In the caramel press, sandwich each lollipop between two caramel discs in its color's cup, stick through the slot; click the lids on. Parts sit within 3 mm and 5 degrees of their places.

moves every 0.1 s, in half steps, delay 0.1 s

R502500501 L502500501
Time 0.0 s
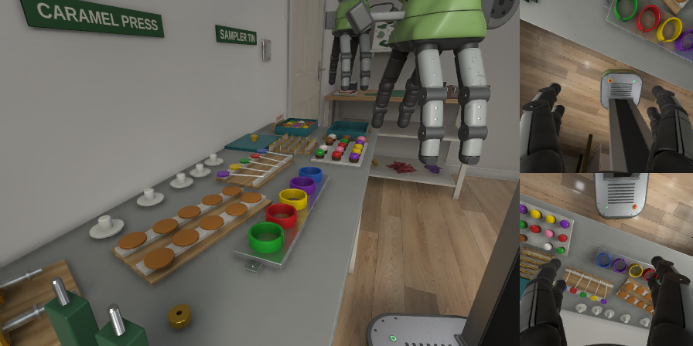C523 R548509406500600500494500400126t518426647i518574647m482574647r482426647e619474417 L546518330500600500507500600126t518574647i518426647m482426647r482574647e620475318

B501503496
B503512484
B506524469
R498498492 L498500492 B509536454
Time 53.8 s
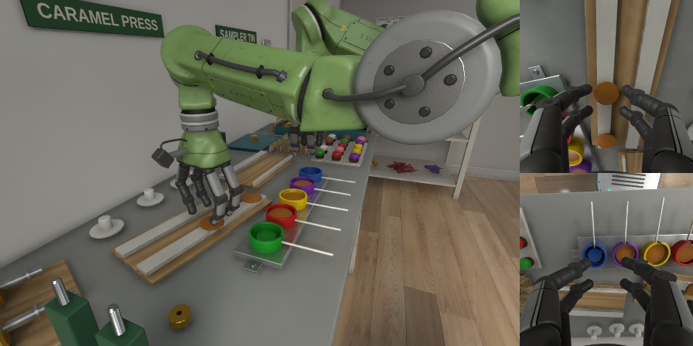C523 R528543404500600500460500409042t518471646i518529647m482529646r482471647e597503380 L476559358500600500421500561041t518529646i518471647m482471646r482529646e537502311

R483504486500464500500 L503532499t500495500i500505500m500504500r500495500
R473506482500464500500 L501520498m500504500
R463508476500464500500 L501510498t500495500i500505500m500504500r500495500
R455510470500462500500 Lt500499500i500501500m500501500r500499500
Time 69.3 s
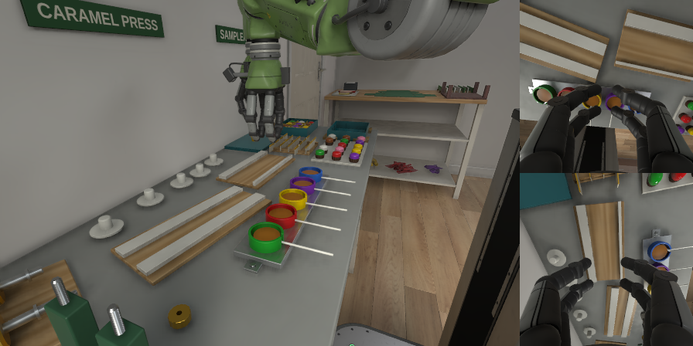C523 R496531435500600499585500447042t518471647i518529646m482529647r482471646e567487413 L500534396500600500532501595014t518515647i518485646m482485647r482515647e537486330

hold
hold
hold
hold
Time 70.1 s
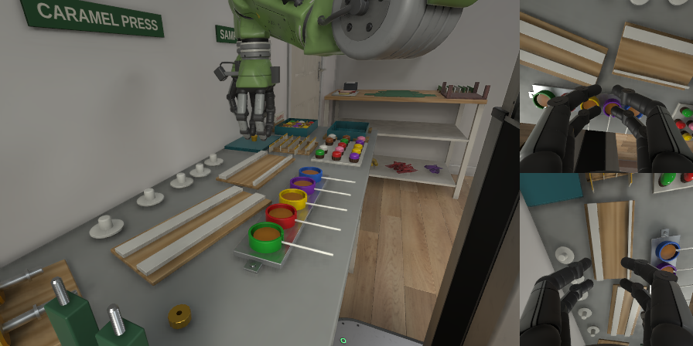C523 R493530436500600500586500448042t518471647i518529646m482529647r482471646e564487415 L498533397500600500530500595014t518515647i518485646m482485647r482515647e536486331

hold
hold
hold
R487510506500514500500t500505500i500496501m500495500r500505501
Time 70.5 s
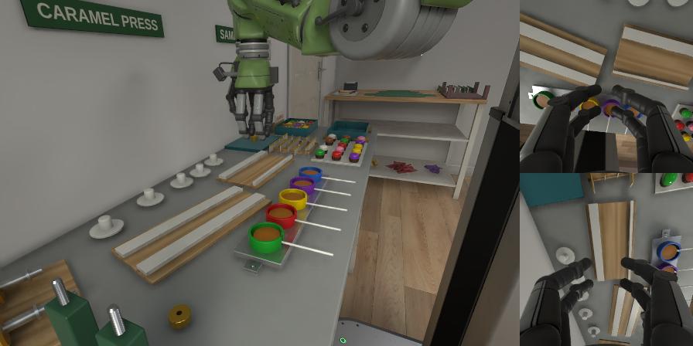C523 R493530436500600500586500448042t518471647i518529646m482529647r482471646e564487415 L498533397500600500531500595014t518515647i518485646m482485647r482515647e536486331

R470524516500530500500r500505501
R447540530500536500500i500496500r500505500
R431554538500536500500t500504499i500495499m500495499r500505499
R422562542502536501500t500501500i500498500m500499500r500501500
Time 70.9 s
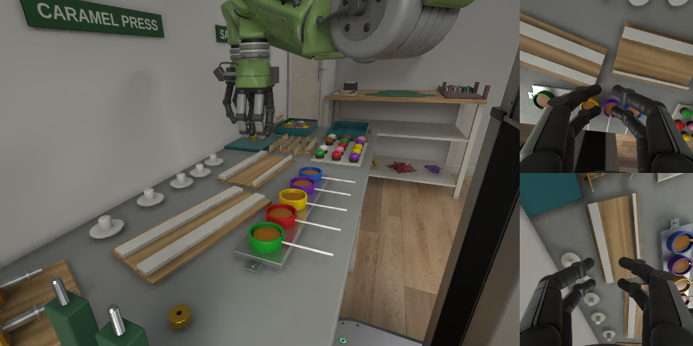C523 R487535439500600500576499435034t518476647i518526647m482524647r482476647e558488417 L498533397500600500531500595014t518515647i518485646m482485647r482515647e535486331

R422564542502538501500i500499500
R432564537502538504500r500499500
R445562528502536504500
R466550518501536503500
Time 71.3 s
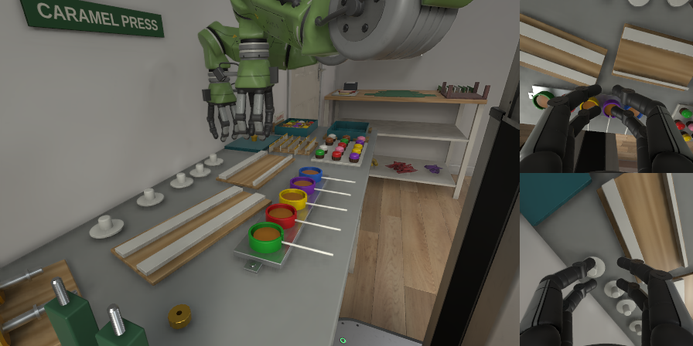C523 R471549448501600500556499417031t518477647i518523647m482523647r482477647e543489423 L497533397500600500531500595014t518515647i518485646m482485647r482515647e536486331

R484532509501534503500
R497516501501522503500
hold
R501498498
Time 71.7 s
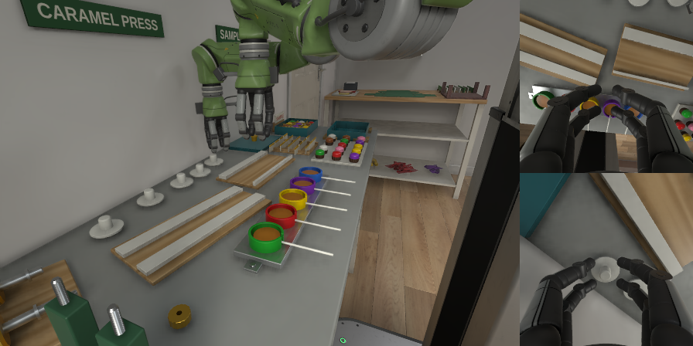C523 R466557451500600500536499407031t518477647i518523647m482523647r482477647e538488425 L498533397500600500531500595014t518515647i518485646m482485647r482515647e536486331

R501498498502500501500
hold
hold
hold
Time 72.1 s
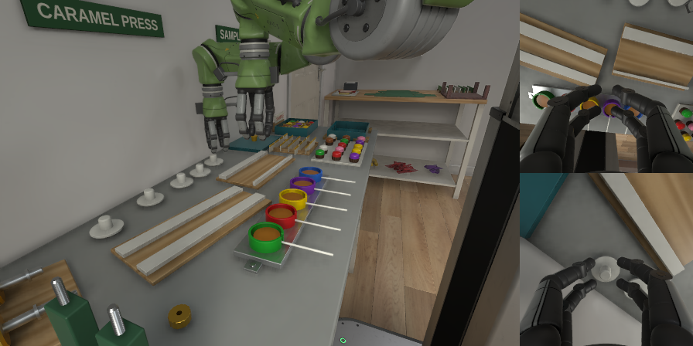C523 R465557450500600500535500407031t518477647i518523647m482523647r482477647e538488425 L498533397500600500531500595014t518515647i518485646m482485647r482515647e536486331

R503498499
R503510499 L499500497500492500500t500506500i500494500m500494500r500506500
R503532502 L494500494500476500500t500508500i500491500m500492500r500508500
R502540504t500506500i500495500m500495500r500505500 L485502490500466500500
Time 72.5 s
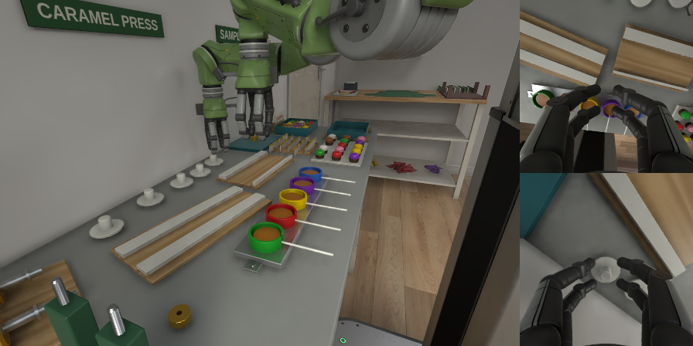C523 R466559451500600500536500407031t518477647i518523647m482523647r482477647e538488425 L497534397500600500527500596020t518519647i518483646m482482647r482518647e536486331

R501532503 L476506486500462500500
R500518500t500506500i500495500m500494500r500505500 L464510478500462500500
R501508498t500504500i500495500m500494500r500505500 L456510473502462501500
Rt500502499i500498499m500497499r500502499 L452512468502462501500
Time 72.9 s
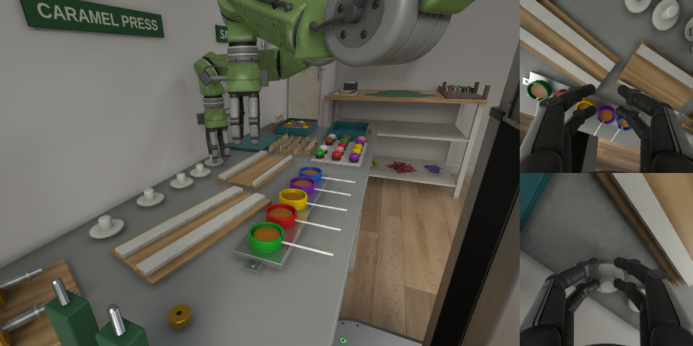C523 R466565451500600500535500407019t518483647i518519647m482518647r482482647e537489425 L491535393500600500499500600031t518523647i518476646m482477647r482523647e534487331

Rt500505498i500493497m500493497r500507497 L450512467500460500500
Rt500508497i500488496m500487495r500513495 L447512467500460500500
Rt500510496i500486494m500484493r500517493 L446512469499462502500
R501490498i500490496r500516494 L446512469499462502500
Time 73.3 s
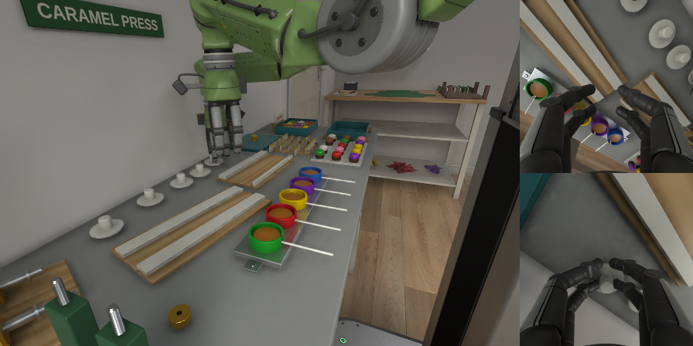C523 R466565451500600500536500407000t518492644i518507643m482516646r482483646e537489425 L479538386500600500468500595031t518523647i518476646m482477647r482523647e531489331

R501474498i500495498 L449514469500462500500
R505446496500498500500t500493503i500509505m500499501r500502501 L449514469500462500500
R510418492500496500500r500503501 L449512469499462502500
R528420476500490500500m500498501 L449512469499462502500
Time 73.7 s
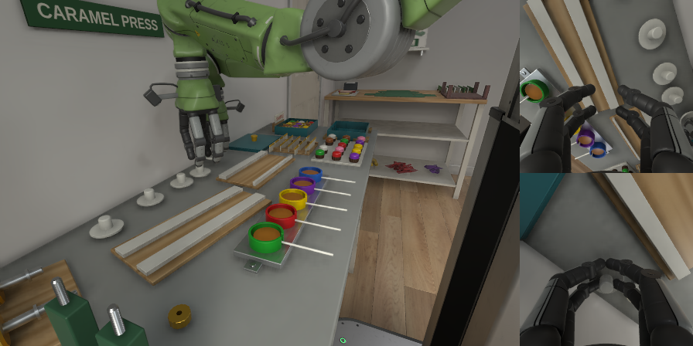C523 R466558451500600500536500407003t518490645i518509644m482517647r482483647e539489425 L469541380501600500446500584031t518523647i518476646m482477647r482523647e528490331

R554446452498484499500r500505500 L449512469499462502500
R574474432499480497500m500495499r500505499 L447512467501462503500
R583490425499476497500r500505499 L447510467501462503500
R585498422498470499500m500494498r500505498 L447512467500462500500
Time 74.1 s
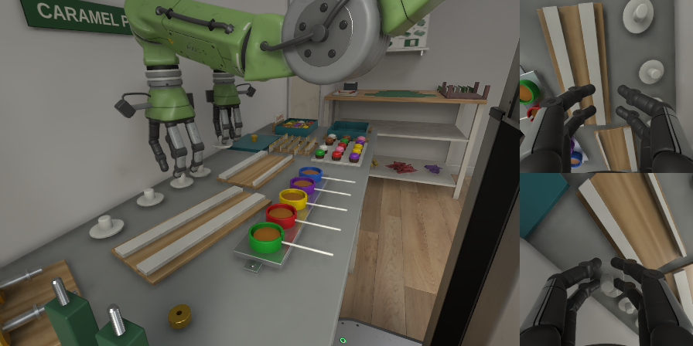C523 R477547441499600501547501412012t518486646i518514647m482517648r482483648e549492419 L457544373500600500425500566031t518523647i518476646m482477647r482523647e523491332

R585500422498468499500r500506498 L447512467500462500500
R584502424499466497500m500493498 L449512469499462502500
R585502422499464497500r500506498 L448512470499462502500
R585502422498464499500m500492497r500507497 L448512470499462502500
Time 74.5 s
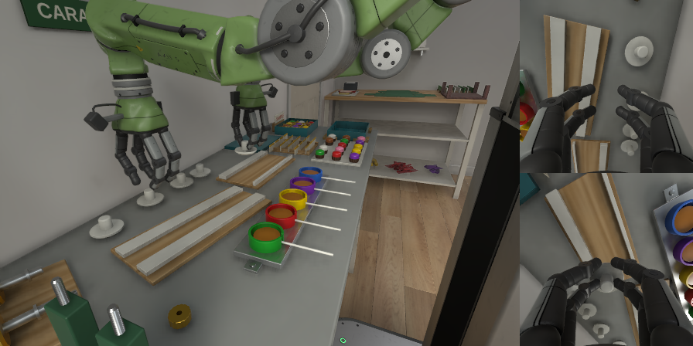C523 R495547425499600500566501425012t518486646i518514647m482517648r482484648e568496412 L446547367501600500409500542031t518523647i518476646m482477647r482523647e516491332

R587500423498464499500 L449512469501462503500
R587502423498466499500m500492497 L449512469501462503500
R586502425498468499500m500492497r500508497 L449512469500462500500
R580510430499472497500m500491497 L453516474500462500500
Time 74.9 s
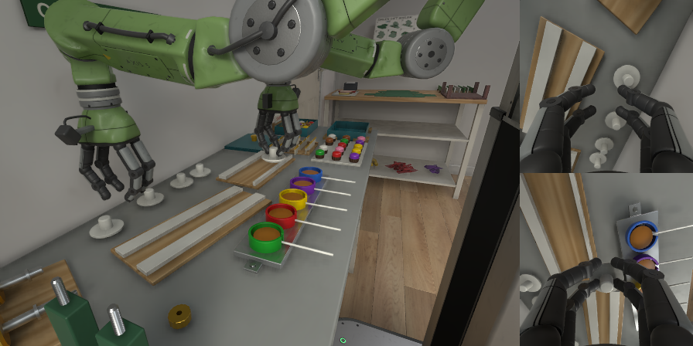C523 R512547410499600500582501443012t518486646i518514647m482516647r482483647e587496409 L435550360500600500401500516031t518523647i518476646m482477647r482523647e508491332

R567522439499476497500r500509497 L459520478499462502500
R548528457498482499500m500491496r500509496 L472524484499462502500
R527530477498488499500m500490496r500510496 L483522489501462503500
R513522492498492499500 L491518492501462503500
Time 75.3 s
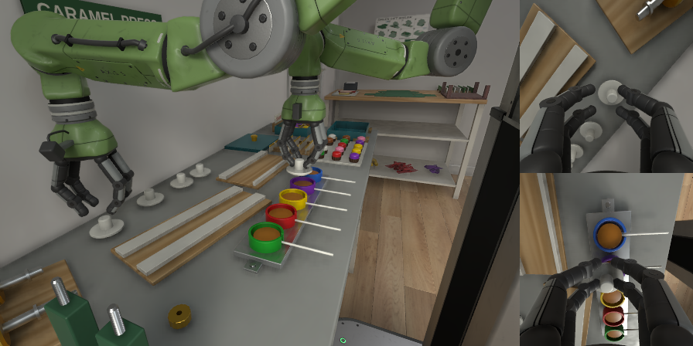C523 R524552399500600500590500457012t518486646i518514647m482516647r482484647e600496412 L427555356501600500401501488031t518523647i518476646m482477647r482523647e501489332

L496512495500462500500
R503502499499500502500m500489496r500511496 L498506499500470500500
hold
hold
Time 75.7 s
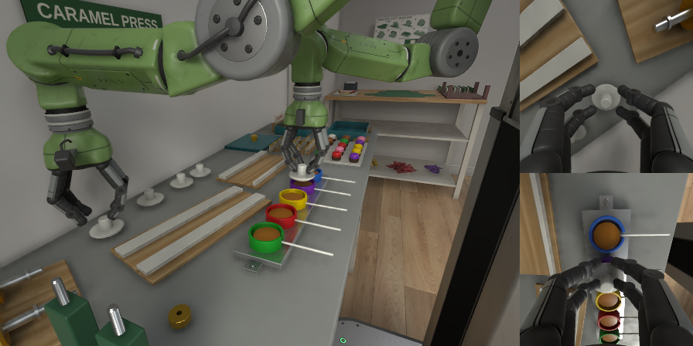C523 R525554398500600500591500459012t518486646i518514647m482516647r482484647e601496412 L426557355500600500406500465031t518523647i518476646m482477647r482523647e500490332

Rr500512496 L503498499500500500500
Rm500488496
R503504499
R504512498
R504518498m500487495r500513495
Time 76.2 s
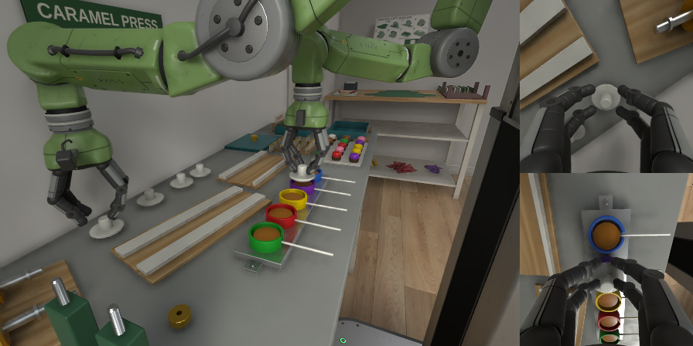C523 R525555398500600500591500459012t518486646i518514647m482516647r482484647e601496412 L426557355500600500407500464031t518523647i518476646m482477647r482523647e500490332

R503516499
R500516500
R500518500m500486495r500514495
R502524501
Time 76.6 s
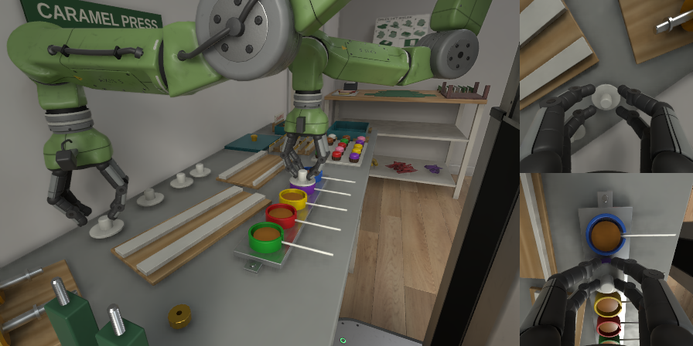C523 R525558398500600500591500459012t518486646i518514647m482517647r482485646e601497412 L426557355500600500406500465031t518523647i518476646m482477647r482523647e500490332

R503532502501500498500m500485495
R503534502m500484496
R504534501
R504528501m500482497r500512498
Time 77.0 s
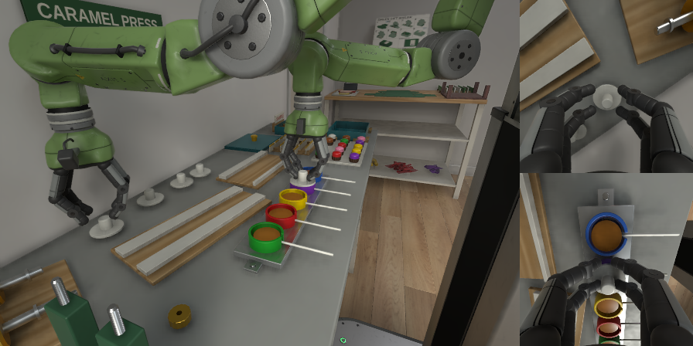C523 R525559398499600498591501459012t518486646i518514647m482518645r482486645e601497412 L427557355500600500406500465031t518523647i518476646m482477647r482523647e500489332

R504514501
R504500501m500481498r500512499
R502488501
R502484501m500481496
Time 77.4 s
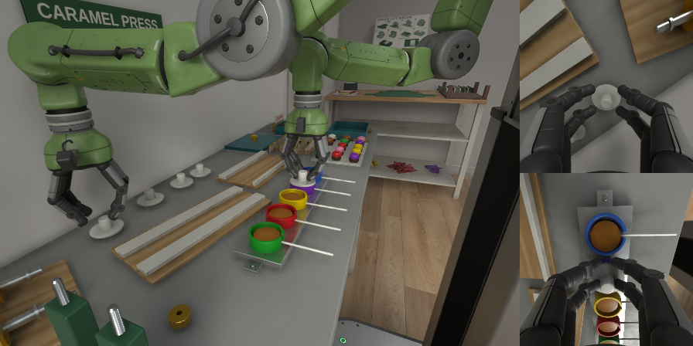C523 R525558398500600499591500459012t518486646i518514647m482517648r482485647e601497412 L426557355500600500406500465031t518523647i518476646m482477647r482523647e500490332

Rm500481494r500513496
Rm500481493r500514495
Rm500481492
Rm500481491r500515494
